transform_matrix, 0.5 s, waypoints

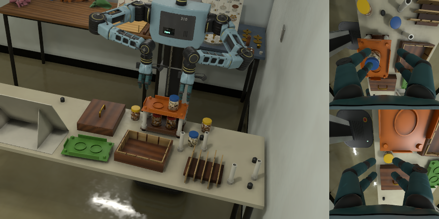R 372 -99 221, 0 0 -100, 100 2 0, 33, tips 19 -25 131, 19 25 131, -19 24 131, -19 -25 131. L 469 135 265, 0 0 -100, 100 4 0, 54, tips 18 35 130, 19 -35 131, -19 -35 131, -19 35 131. Base. Camera 2051 293 1247, -82 -13 -56, -22 97 9
right matrix: -0.020 1.000 0.002 0.372 1.000 0.020 -0.002 -0.099 -0.002 0.002 -1.000 0.221; gripper: 0.033; thumb: 0.019 -0.025 0.131; index: 0.019 0.025 0.131; middle: -0.019 0.024 0.131; ring: -0.019 -0.025 0.131
left matrix: -0.036 0.999 -0.004 0.469 0.999 0.036 -0.004 0.135 -0.004 -0.004 -1.000 0.265; gripper: 0.054; thumb: 0.018 0.035 0.130; index: 0.019 -0.035 0.131; middle: -0.019 -0.035 0.131; ring: -0.019 0.035 0.131
base: 0.000 0.000 0.000

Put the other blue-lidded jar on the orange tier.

right gripper: 0.034; middle: -0.019 0.025 0.131
left matrix: -0.028 1.000 0.000 0.517 1.000 0.028 0.002 0.209 0.002 0.000 -1.000 0.183; middle: -0.019 -0.034 0.131; ring: -0.019 0.034 0.131
